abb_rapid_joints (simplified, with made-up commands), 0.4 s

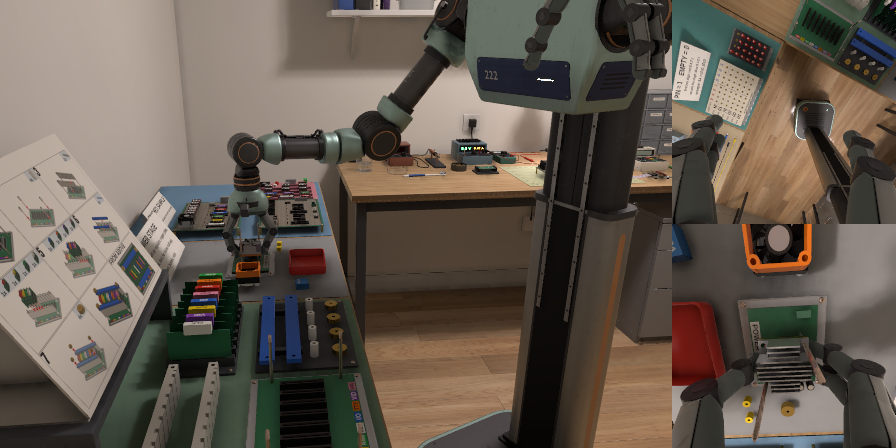R joints 26 17 66 15 -93 16, 549 -374 45, 0 0 -100, 92 -39 0, 45, tips 0 -31 145, 12 31 147, -12 31 147. L joints -2 146 113 -36 69 -77, 411 362 495, 0 0 -100, 0 -100 0, 126, tips 0 75 145, 12 -74 147, -12 -74 147. Torso joints 806. Base. Camera 948 782 526, -45 -83 -33, -88 48 0
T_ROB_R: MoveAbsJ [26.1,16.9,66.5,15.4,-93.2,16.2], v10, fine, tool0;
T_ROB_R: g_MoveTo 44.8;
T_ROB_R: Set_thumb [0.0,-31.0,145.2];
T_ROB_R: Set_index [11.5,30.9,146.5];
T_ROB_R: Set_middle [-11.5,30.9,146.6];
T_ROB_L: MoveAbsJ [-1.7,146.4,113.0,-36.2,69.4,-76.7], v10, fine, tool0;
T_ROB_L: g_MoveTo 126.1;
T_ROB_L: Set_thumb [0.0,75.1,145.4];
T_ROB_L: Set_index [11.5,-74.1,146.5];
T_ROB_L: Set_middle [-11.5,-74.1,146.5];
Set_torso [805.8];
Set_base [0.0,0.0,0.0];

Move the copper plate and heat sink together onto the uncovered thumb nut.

T_ROB_R: MoveAbsJ [26.1,17.6,70.4,16.1,-97.0,17.0], v60, fine, tool0;
T_ROB_R: g_MoveTo 29.9;
T_ROB_R: Set_thumb [0.0,-16.8,141.5];
T_ROB_R: Set_index [11.5,18.7,143.8];
T_ROB_R: Set_middle [-11.5,20.0,144.3];
T_ROB_L: MoveAbsJ [-1.6,146.3,113.0,-36.3,69.4,-76.6], v10, fine, tool0;
Set_base [-0.1,-0.1,0.0];
